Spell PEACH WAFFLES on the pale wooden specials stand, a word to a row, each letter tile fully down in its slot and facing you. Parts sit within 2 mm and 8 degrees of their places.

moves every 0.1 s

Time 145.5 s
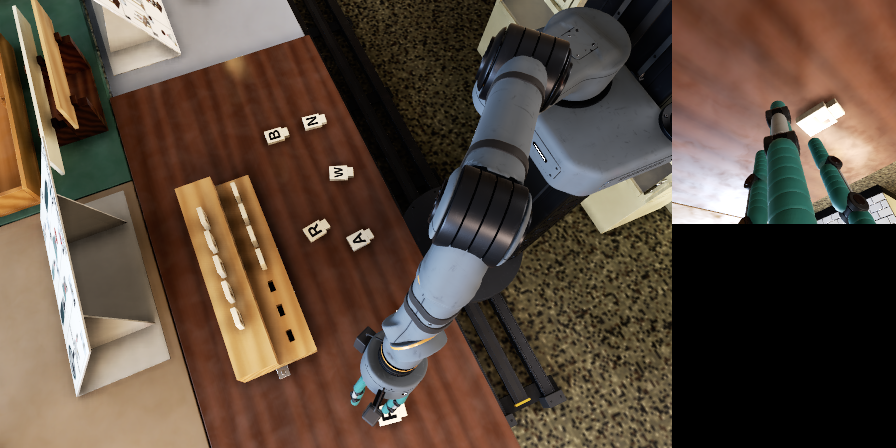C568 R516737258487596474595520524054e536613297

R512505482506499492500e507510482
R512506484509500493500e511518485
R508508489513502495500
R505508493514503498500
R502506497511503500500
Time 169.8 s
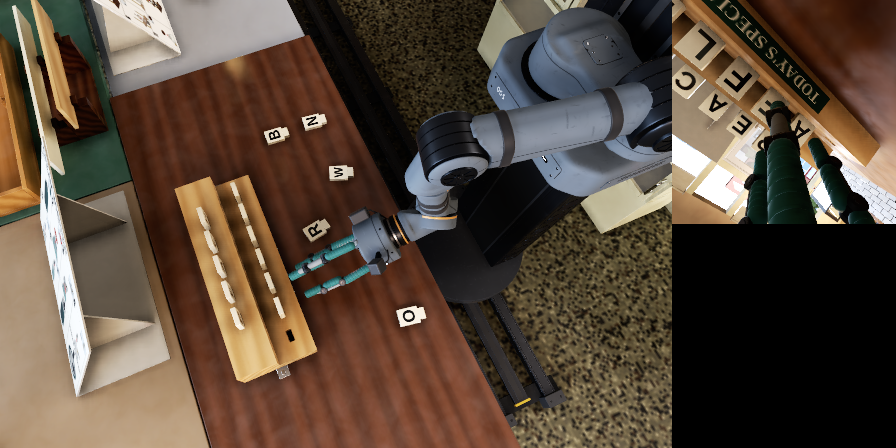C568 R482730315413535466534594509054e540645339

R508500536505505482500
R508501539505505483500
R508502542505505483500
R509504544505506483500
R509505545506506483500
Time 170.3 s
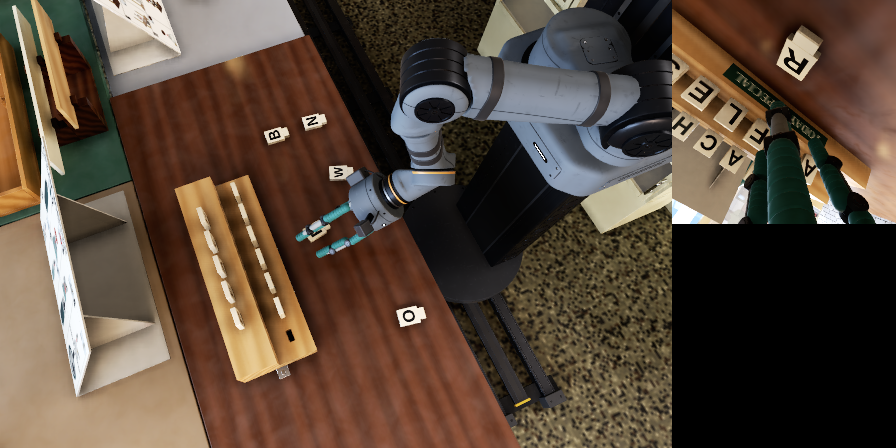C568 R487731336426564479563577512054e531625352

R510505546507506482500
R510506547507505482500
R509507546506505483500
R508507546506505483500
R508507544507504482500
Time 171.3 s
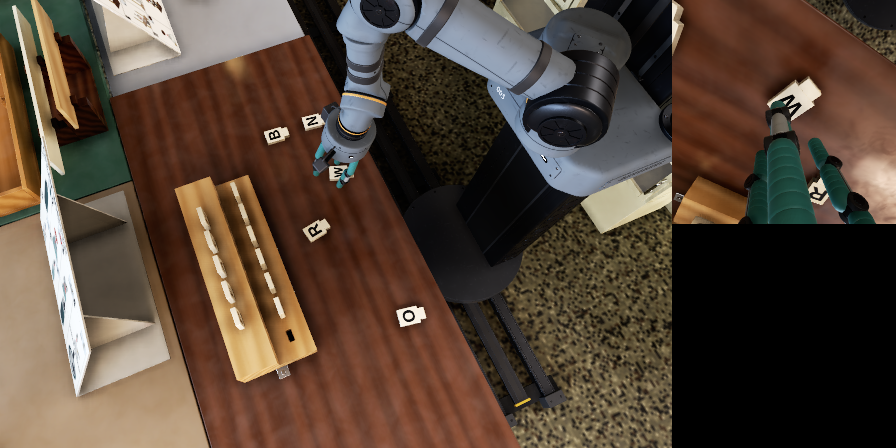C568 R497739382484599504598516508054e516607376

R505509514498503484500
R503506506497502487500e487506507
R501504503498501492500
R501501501499501497500
R501500500
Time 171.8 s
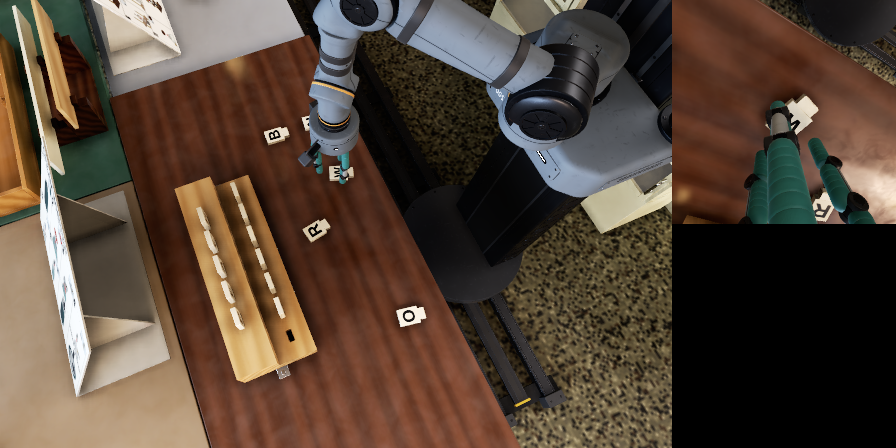C568 R498742385500600500600500505054e510610379

hold
hold
R500507501
R501513502
R501513502
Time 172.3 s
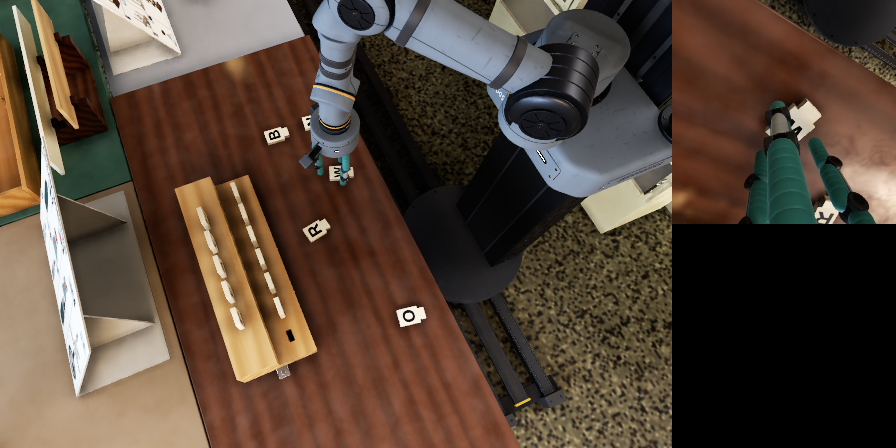C568 R498746386500600500600500505054e509613380

R501509501500500501482
R500505500
R500503499
hold
hold
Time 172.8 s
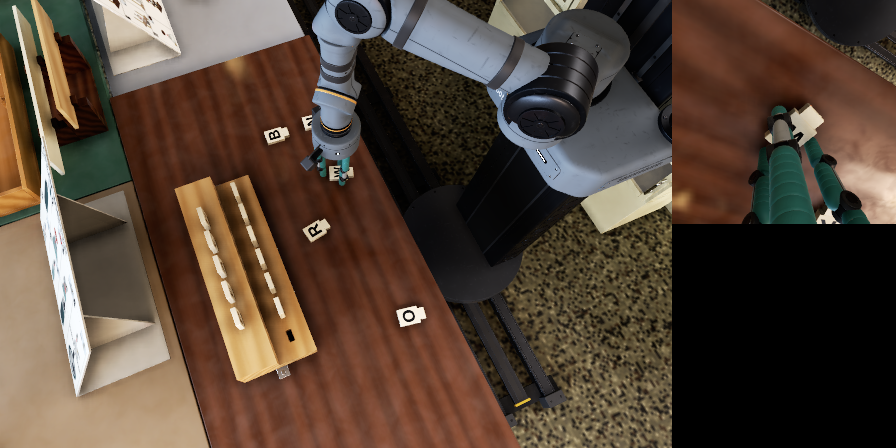C568 R498748386499600500600501505042e508615381

hold
Re509504495
R500501500500500500504
hold
hold
hold
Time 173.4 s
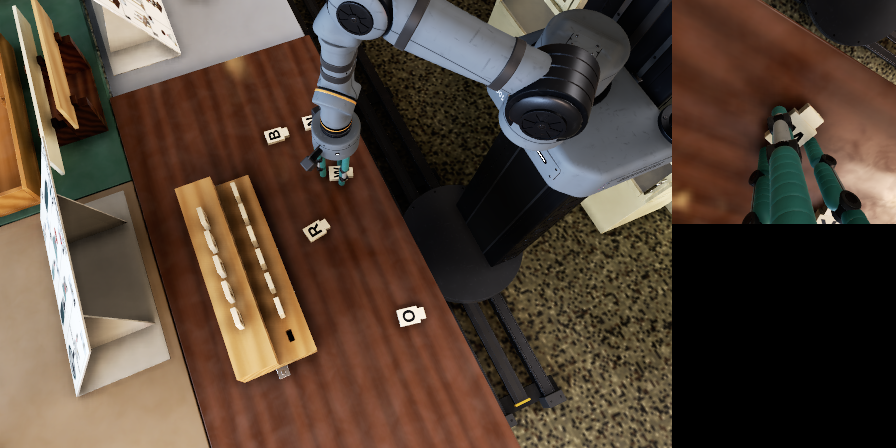C568 R498748386499600500600501505042e509615381

hold
hold
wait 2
R500494500
R500488500500500501500
R499486495502499507500
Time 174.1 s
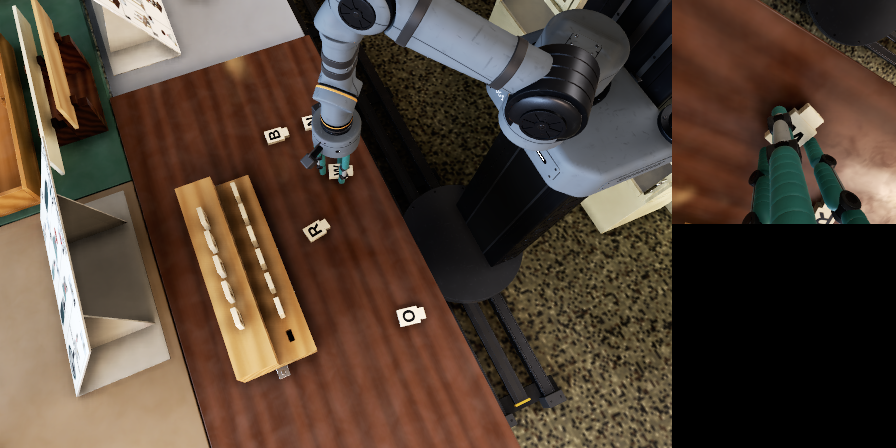C568 R498745386499600501600501505042e509613380

R498487489503498514500
R497487480502497518500
R497487471500497518500
R495487463498497518500
R495487457496497518500
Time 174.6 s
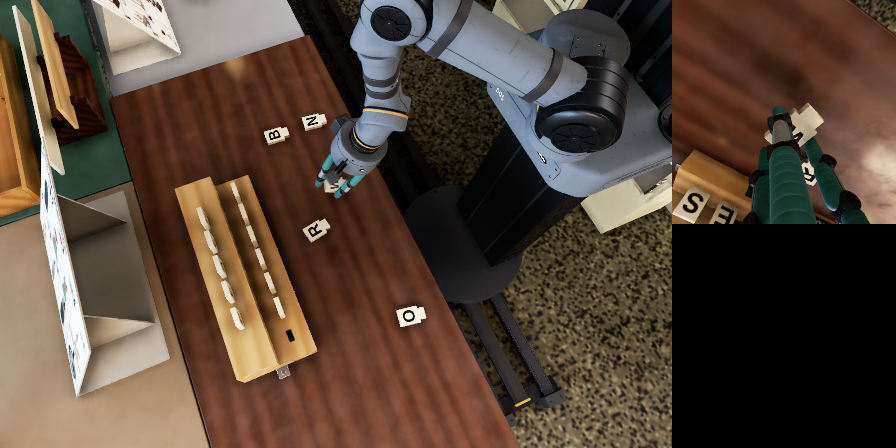C568 R496737371465594501593535510042e519609372

R495487452495496518500
R494487449495495518500e502512473
R493488447494495517500
R492489447494495516500
R493489447494494516500
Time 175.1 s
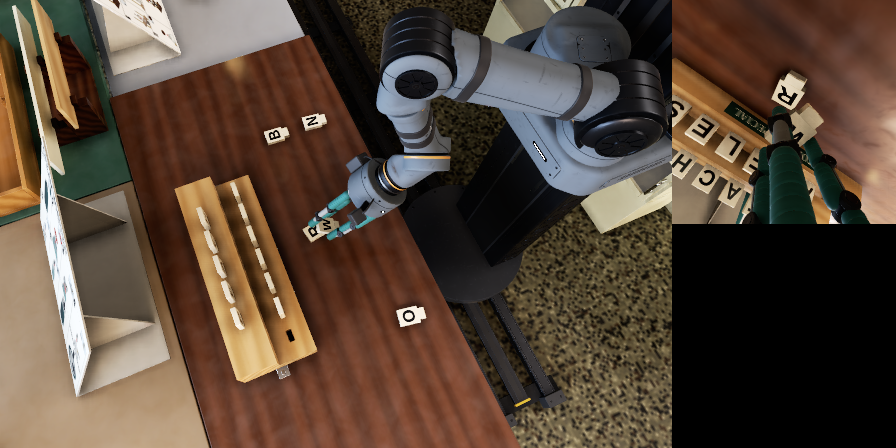C568 R492730342438577488576563512042e524614354

R494489446495494516500
R493491447495494517500
R492492447494494517500
R492493449494494517500
R491494450495494518500
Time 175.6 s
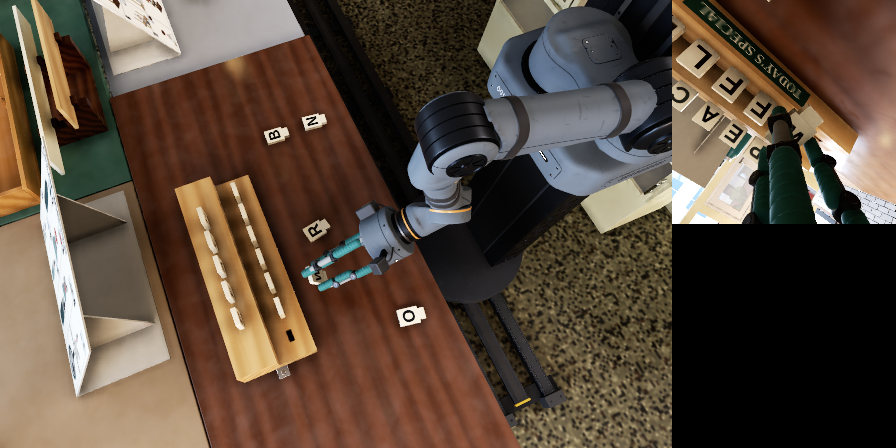C568 R489726316421556474555583512042e537627333

R490495454495495518500
R490497457495496518500
R490498461495496518500
R490500465495497518500
R489503471495498518500
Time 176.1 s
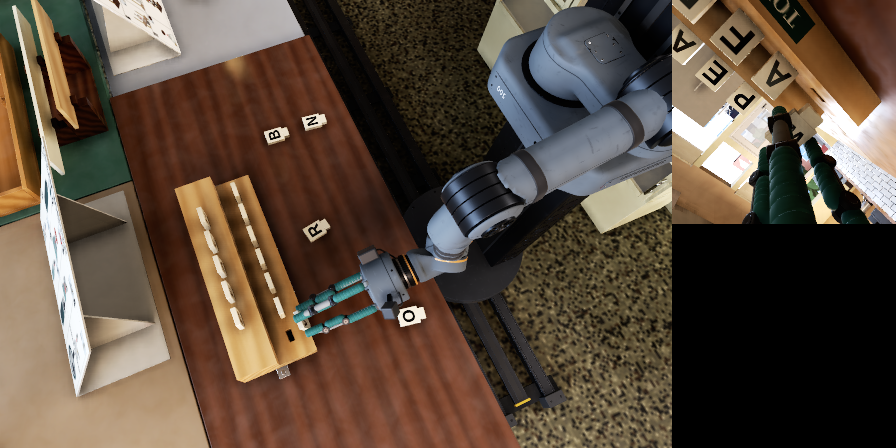C568 R483724291409520463519598506042e549648319

R487505477495499518500
R489505485496500514500
R492505493497500509500
R495503498498500505500e498517500
hold
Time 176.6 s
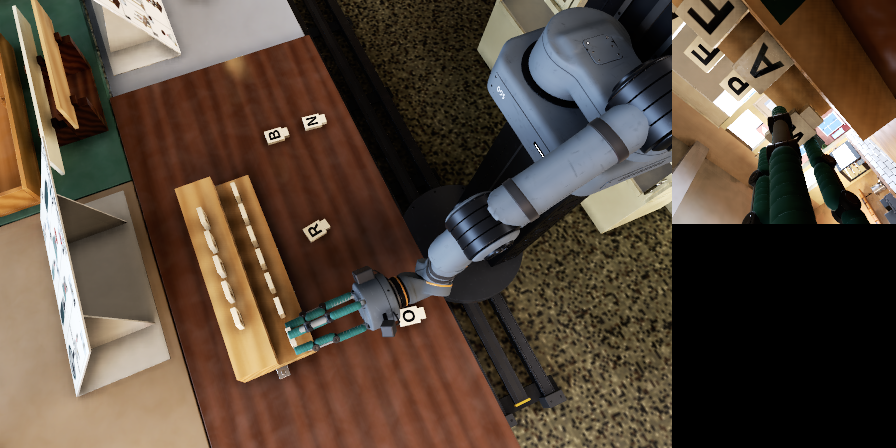C568 R479726285408499462499600500042e555668318

hold
hold
hold
hold
hold
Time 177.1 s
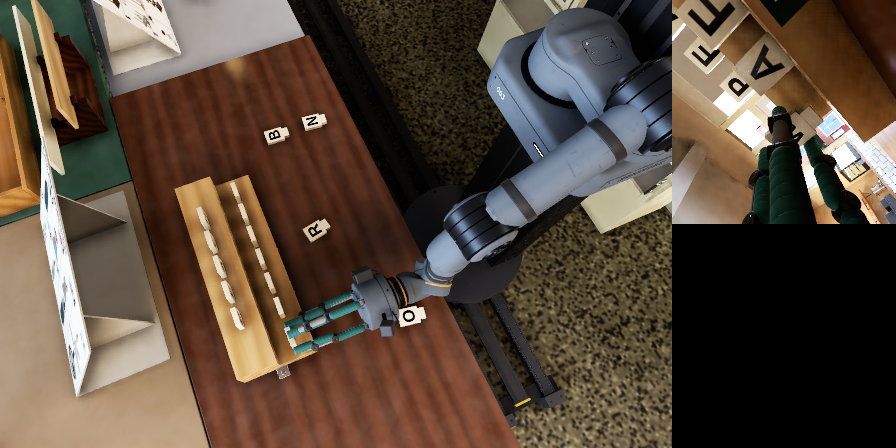C568 R479726285408499462500600500042e555668318

R499500501
hold
hold
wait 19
R499502502
R498503505
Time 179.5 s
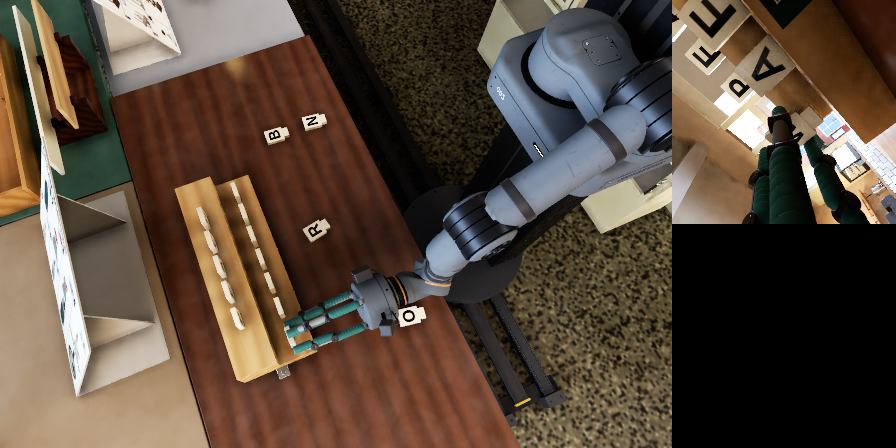C568 R478727286408499462500600500042e554669318

R497504507500501499500
R497504507
R498505504
R499506501
R500507500
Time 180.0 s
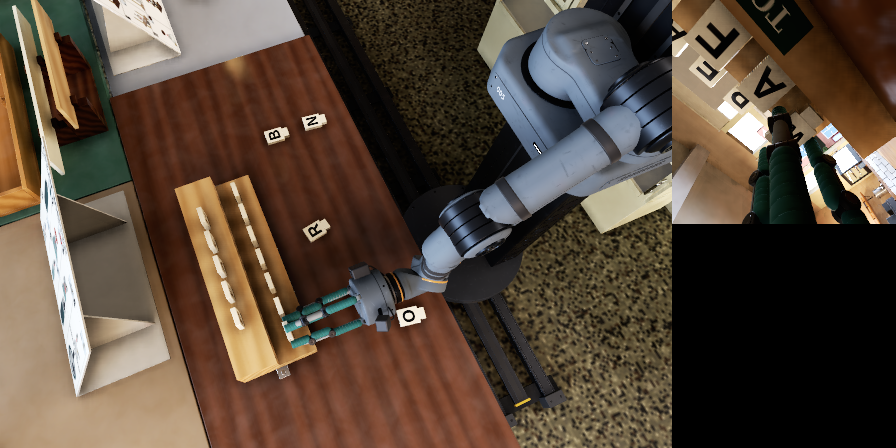C568 R477729288407500463500600500042e553671320

R501509500
R501510500
R500511500
R500507500
hold
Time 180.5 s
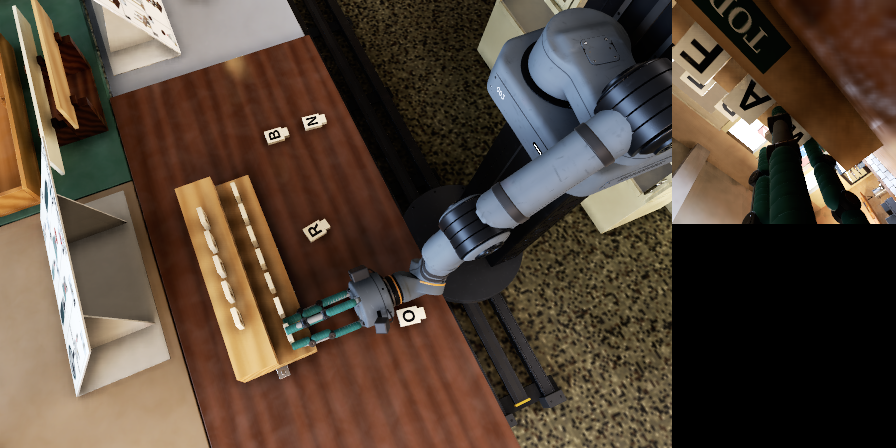C568 R477734288407500463500600499042e555676320

hold
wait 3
R500502500501500500515
R500502500501500500507
hold
hold
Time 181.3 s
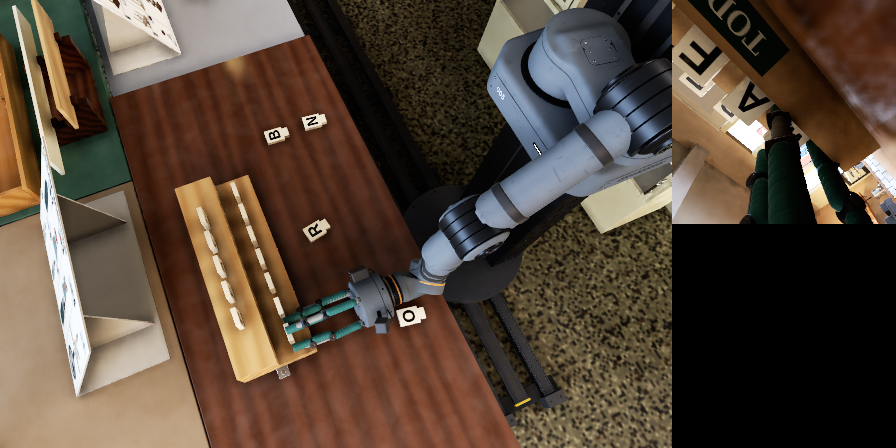C568 R477734288407500463500600500049e555676320

R502499501
R510498504
R517496507501500498505
R520491508503500493500
R521485509504500489539
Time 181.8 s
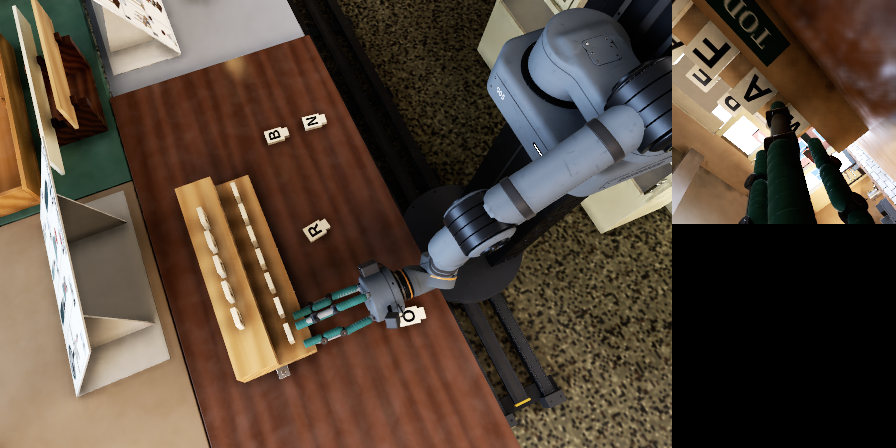C568 R484732291408506462505600502054e555669320

R521480510505500487500
R521477509506501487500
R519474508506501487500
R517472507506500487500
R514472507506500486500
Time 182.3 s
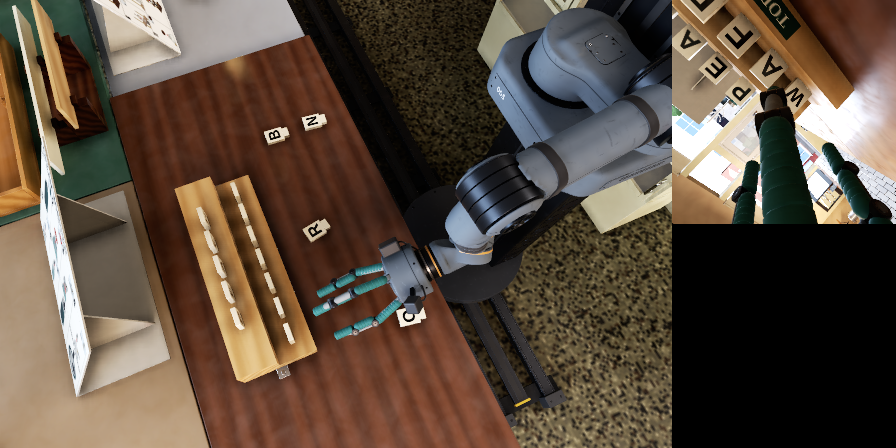C568 R495719296413533464531594513090e552636318

R511475506505500487500
R506481503504500490500
R503487500503500493500
R501493499502500496500
hold
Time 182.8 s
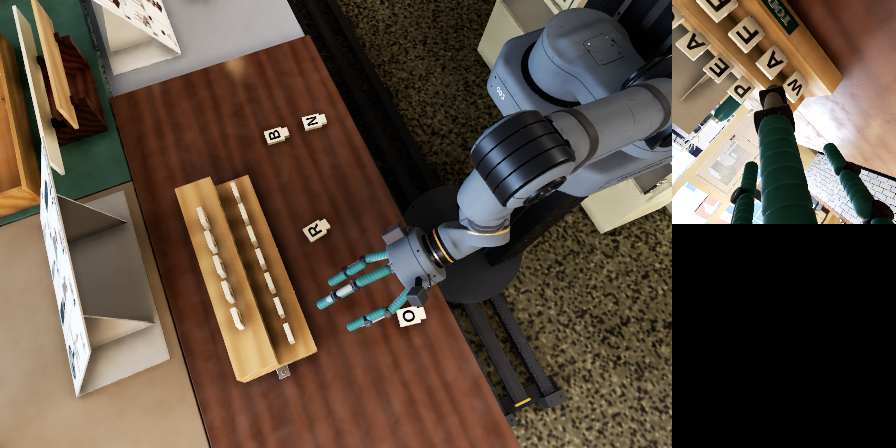C568 R498710297420550468546586519089e551615317

R500500500
hold
hold
hold
hold
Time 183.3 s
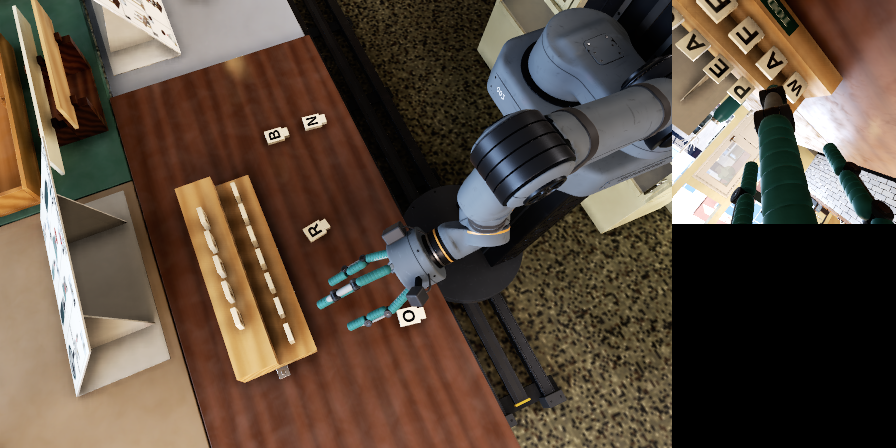C568 R498710297420550468546587519089e551615317

hold
hold
hold
hold
hold
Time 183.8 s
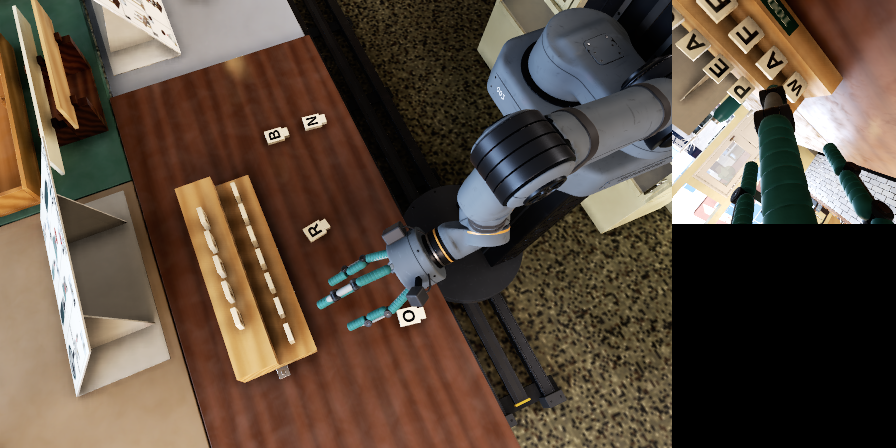C568 R498710297420550468546587519089e551615317

done
